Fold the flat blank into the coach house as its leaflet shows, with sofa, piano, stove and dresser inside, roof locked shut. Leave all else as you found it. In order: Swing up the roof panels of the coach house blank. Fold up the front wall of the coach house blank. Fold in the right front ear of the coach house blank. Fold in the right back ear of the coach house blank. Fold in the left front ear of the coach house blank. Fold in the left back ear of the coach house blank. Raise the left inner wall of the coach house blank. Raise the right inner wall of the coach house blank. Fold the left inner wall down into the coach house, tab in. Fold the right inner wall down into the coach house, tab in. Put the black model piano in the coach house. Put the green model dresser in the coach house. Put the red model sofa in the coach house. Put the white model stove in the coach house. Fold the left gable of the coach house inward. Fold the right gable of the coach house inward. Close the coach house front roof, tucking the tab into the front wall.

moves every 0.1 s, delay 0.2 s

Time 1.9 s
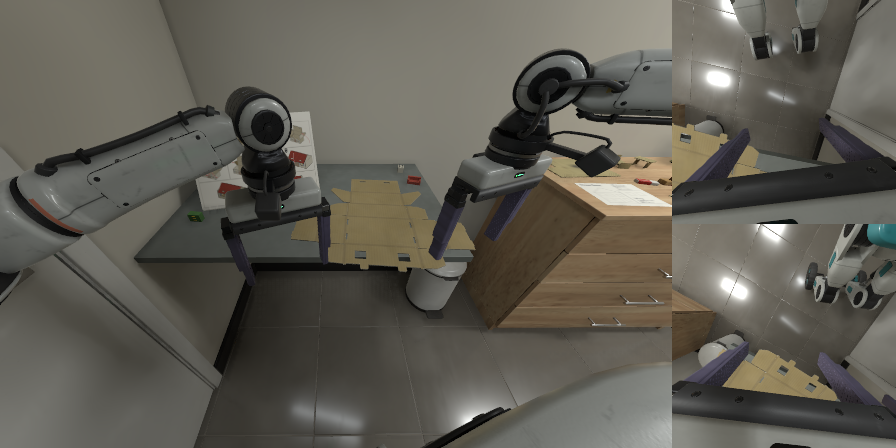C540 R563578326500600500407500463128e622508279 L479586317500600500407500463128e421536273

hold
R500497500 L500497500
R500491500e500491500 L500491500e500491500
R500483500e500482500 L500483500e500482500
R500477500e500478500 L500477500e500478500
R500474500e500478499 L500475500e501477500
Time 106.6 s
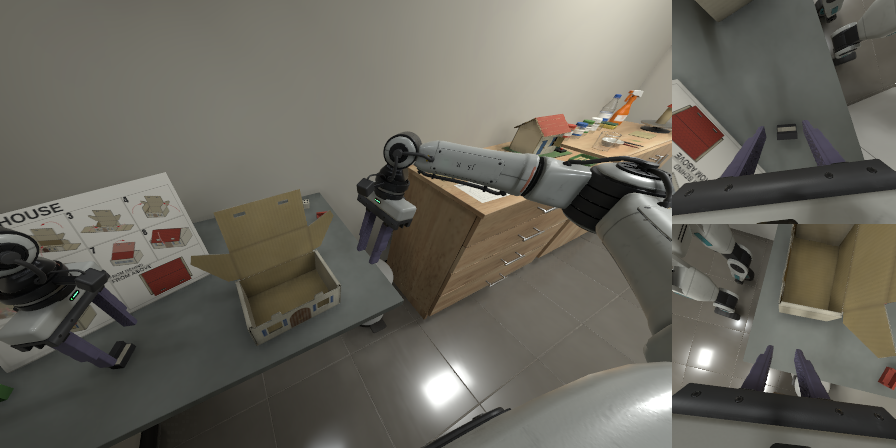C540 R521608346482598489448500585039e597543313 L391620296500600500520500402068e376530226

R500500500500500500500
hold
hold
L500500500
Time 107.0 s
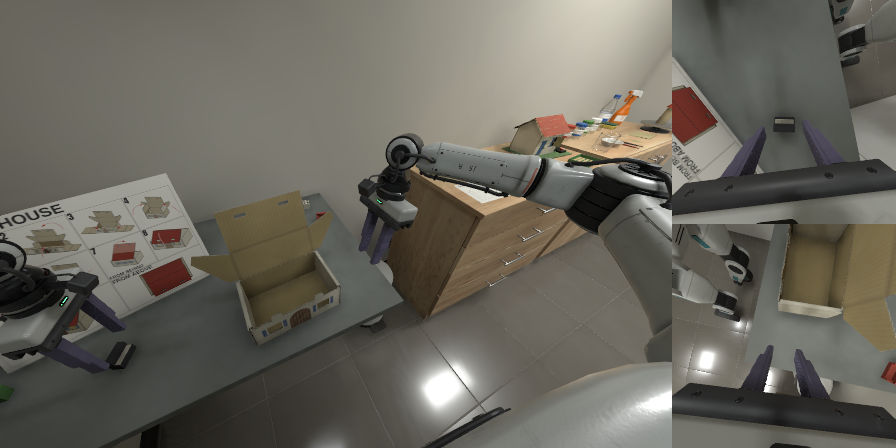C540 R522609346482598489449500586039e598543313 L387622295500600500528500404068e375530225

hold
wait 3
R500500499
hold
hold
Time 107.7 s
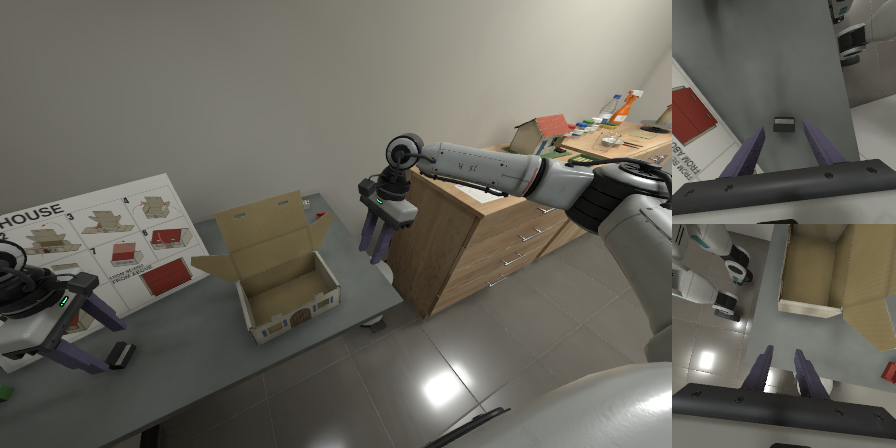C540 R522609346482598489449500586039e598543313 L387622295500600500527500404071e375530225

hold
L499505500500507500500
L498511500500514500500
L498520500500513500500
L499525500500509500500
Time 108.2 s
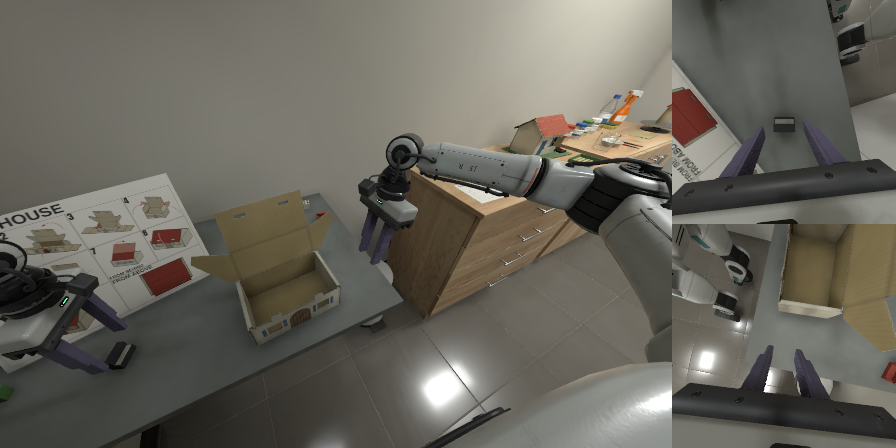C540 R522609346482598489449500586039e598543313 L386624295500600500520500402071e375532225

L499522500
L500514500500501501466
L500507500
L500503500
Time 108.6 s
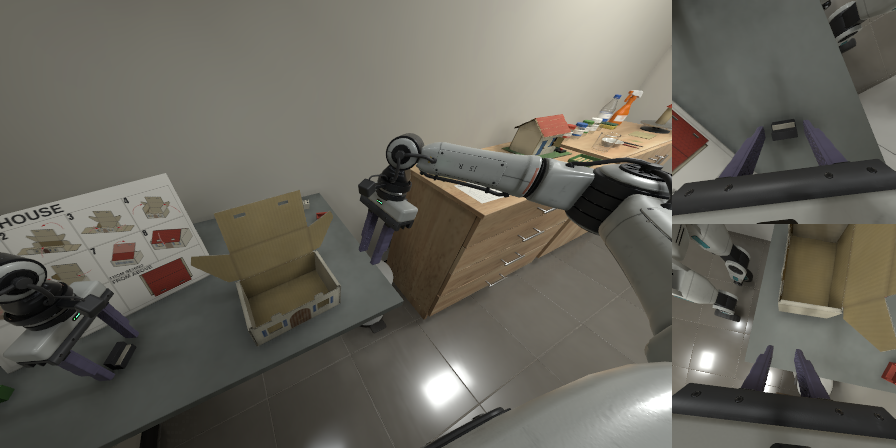C540 R522609346482598489449500586039e598543313 L386633295500600500509500400071e376535227

hold
hold
hold
hold
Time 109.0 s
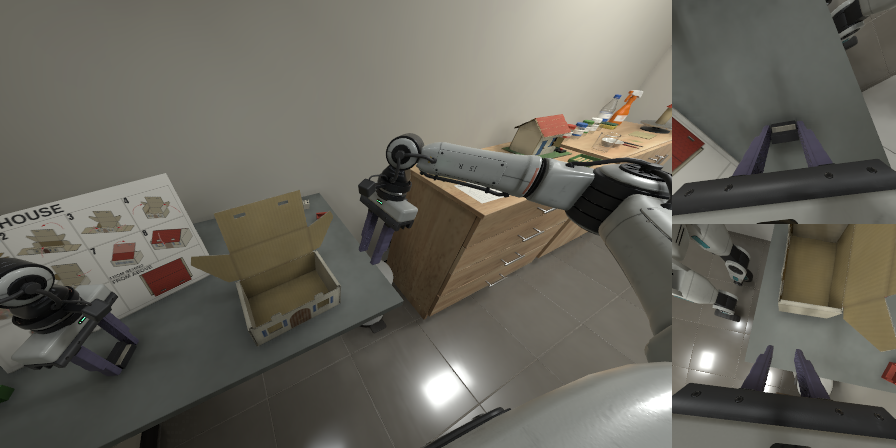C540 R522609346482598489449500586039e598543313 L386635295499600500509500400043e376536228

L500500500500500500493
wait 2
L502491501500501500500
L505480501500502500500
L516472504500507499500
L530468508500512499500e505482508
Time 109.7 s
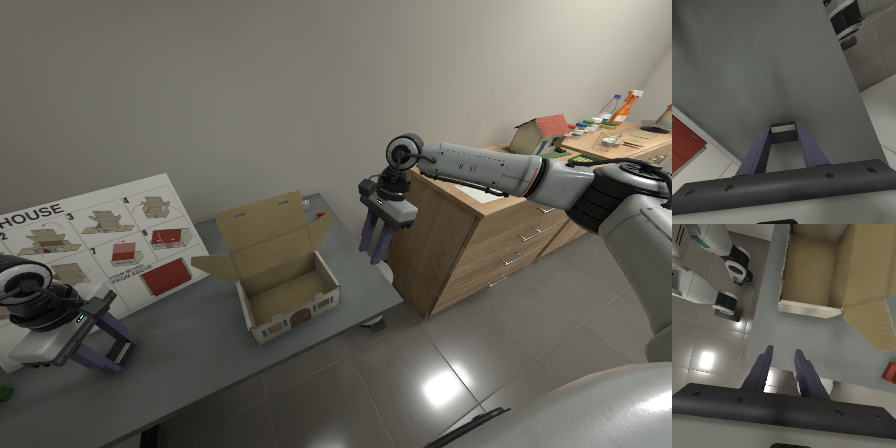C540 R522609346482598489449500586039e598543313 L387632295499600500508500400043e376535227

R500500500 L545471511500518500500
R500500500 L555475513499522500500
L559478515499524500500
L560480516500525500500
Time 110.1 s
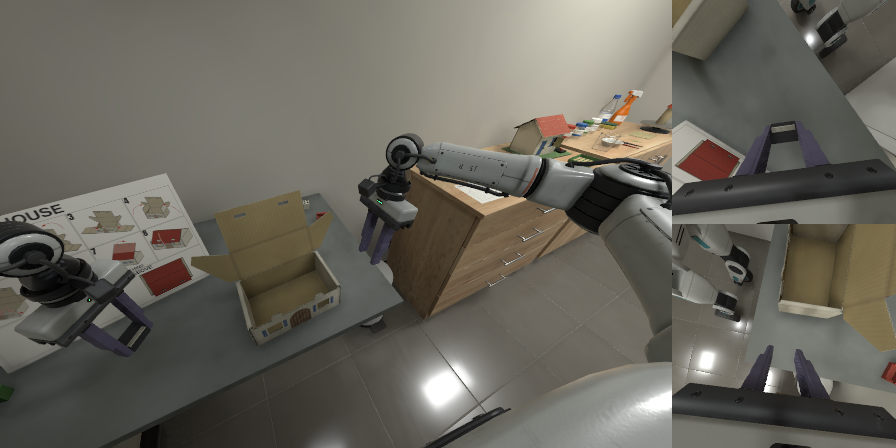C540 R522609346482598489449500586039e598543313 L402619299499600500486500401043e377529230

L562483515500525499500
L562485515500525499500e529492536
L562489516500525499500e533492536
L562493516500524499500
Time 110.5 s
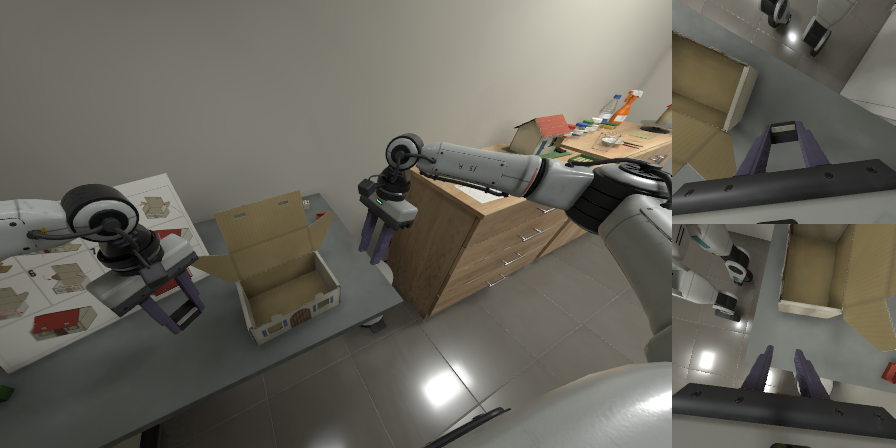C540 R522609346482598489449500586039e598543313 L429610306499600500449499414043e386525245

L560499516500523500500
L555503515500522500500
L539504511501516499500
L522503506501509499500
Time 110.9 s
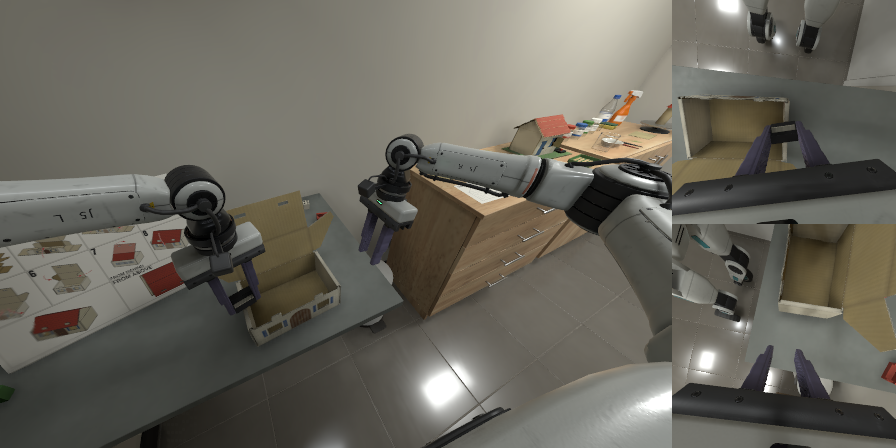C540 R522609346482598489449500586039e598543313 L456609313499600499421498438043e403523261

L512501503501504499500
L507501502500502499500
L504501502500502500500
hold
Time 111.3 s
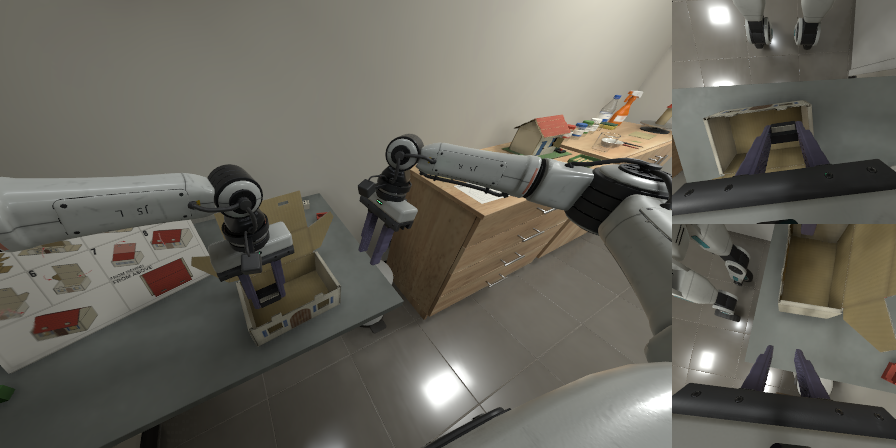C540 R522609346482598489449500586039e598543313 L466610316499600500414499449043e411525267

hold
hold
hold
hold
L500510499
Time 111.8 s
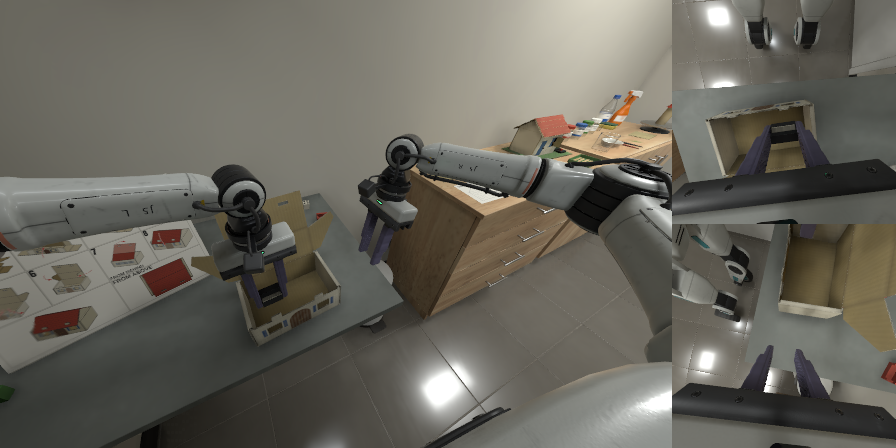C540 R522609346482598489449500586039e598543313 L467610316499600500413499450043e412526268

L500521499
L500533500
L500540500e504517504
L500539500
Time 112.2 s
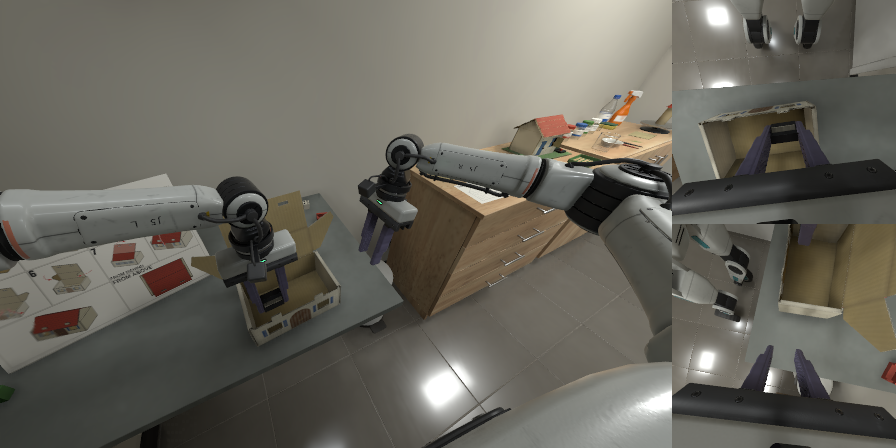C540 R522609346482598489449500586039e598543313 L467616316499600500413499450043e412528268

L500532500
L499522500
L500512501
L500506500
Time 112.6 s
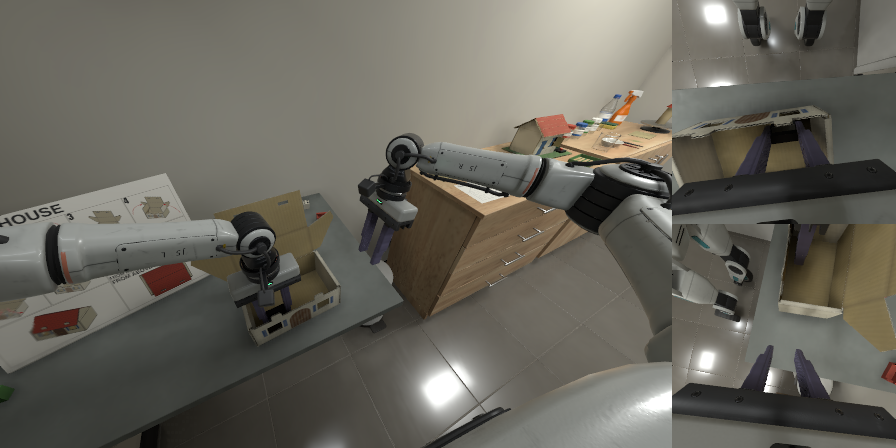C540 R522609346482598489449500586039e598543313 L466632316499600499413499450043e414536270

L500504499500499500512
hold
hold
hold
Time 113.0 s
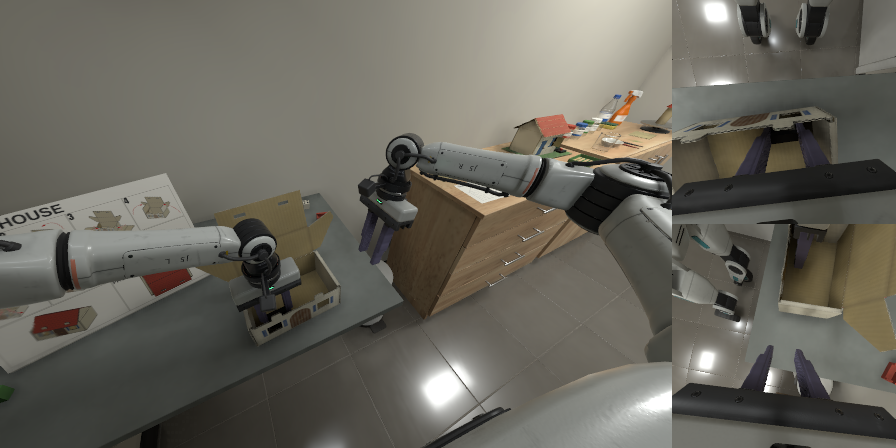C540 R522609346482598489449500586039e598543313 L466634316499600500414499449043e415538270

hold
hold
hold
hold
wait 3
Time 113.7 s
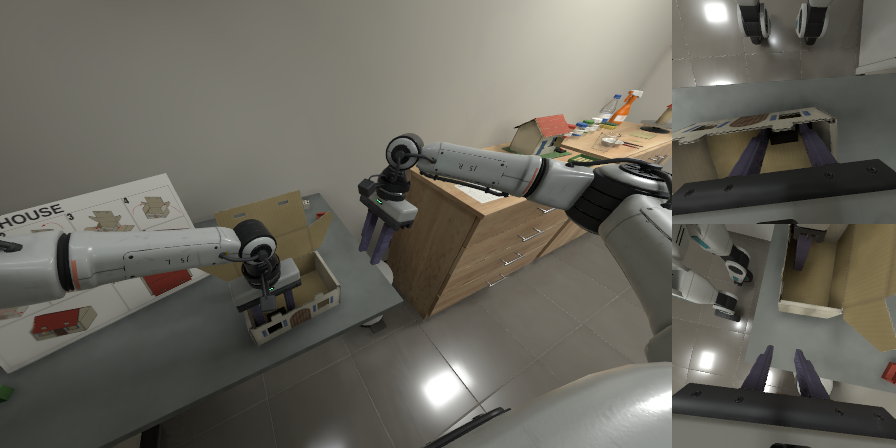C540 R522609346482598489449500586039e598543313 L466634316499600500414499449055e415538270

hold
L500489500
L500476500
L500460500
L499447500
L495444498500497499500
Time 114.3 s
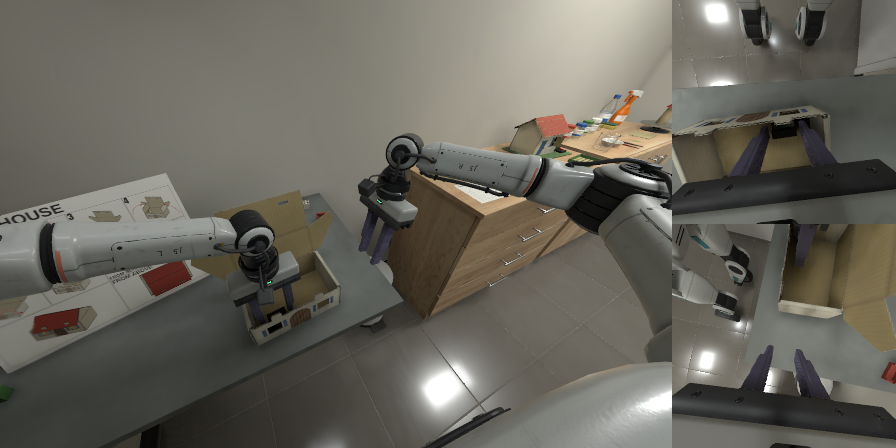C540 R522609346482598489449500586039e598543313 L466627316499600500414499449055e414535270

L489450496500492499500
L473468492499482500500
L458486487499472500503e470486476
L445501484500465500500e464492470
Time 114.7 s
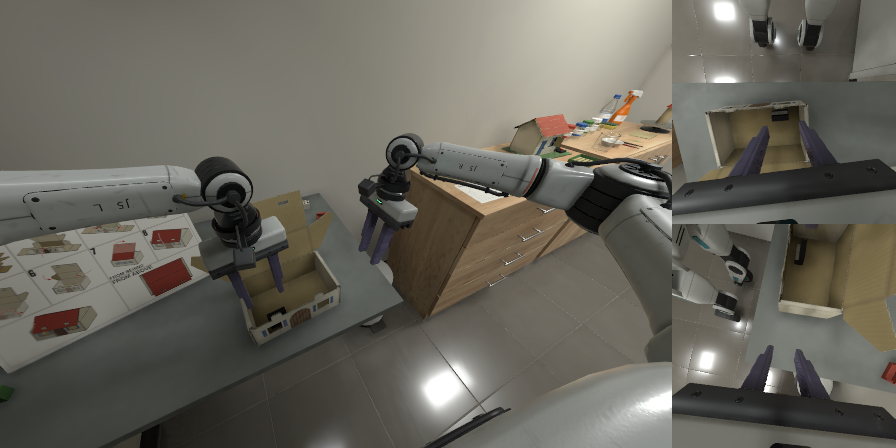C540 R522609346482598489449500586039e598543313 L463604315500600501419501442055e409523265

L439509482499460500500e462498465
L438512481499458500500
L438511481499458500500
L437511481500459500500
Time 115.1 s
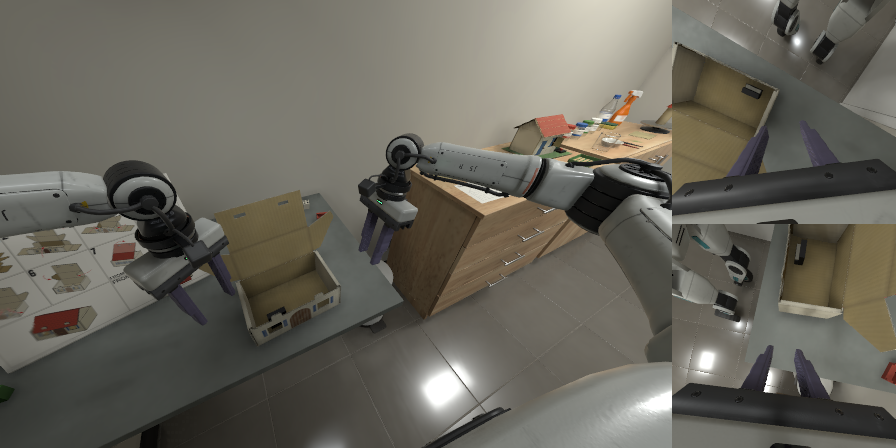C540 R522608346482598489449500586039e598543313 L435606306500600500470500404058e390520248

L437512481499459501503
L437511482499458501500e481505466
L437511482499458500500e484504466
L437511481500459500500
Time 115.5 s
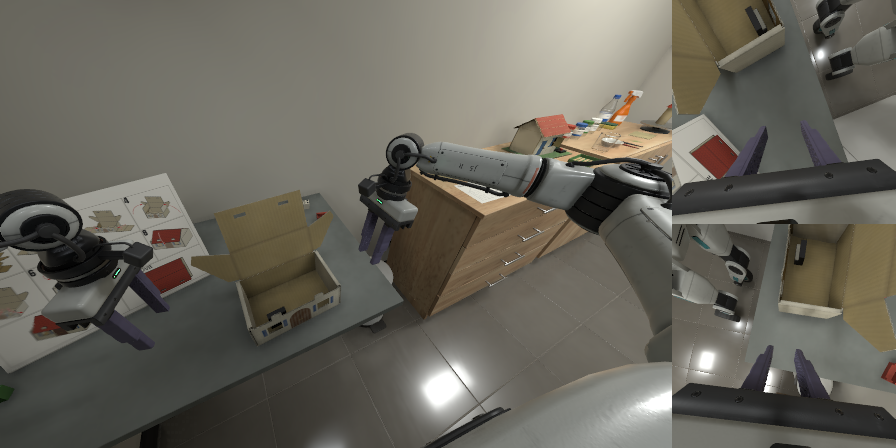C540 R522608346482598489449500586039e598543313 L410610299500600500526500403061e381523234

L437511481500459501500
L438511482499458501500
L438511482499458501503
L437511482500459501500
